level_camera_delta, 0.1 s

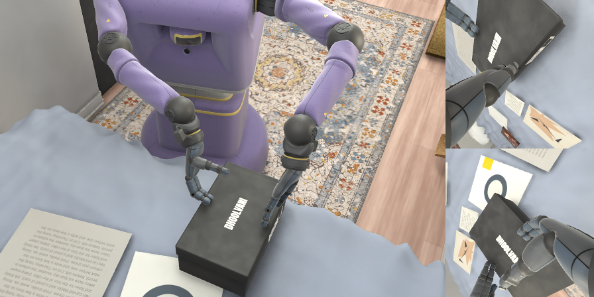R -1 918 734, 79 30 -54, -45 87 -18, 83, tips 17 -11 104, 26 87 107, 7 87 107. L 199 917 650, 48 59 -64, 81 -59 6, 25, tips 51 -88 63, 26 -129 85, 7 -129 85. Camera 1651, 1 73 68, 100 -2 0

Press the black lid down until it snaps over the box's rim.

R501487501501500499500t500500500i500504499m500511497 L502486499500500498501t501500500i500500499m500499499
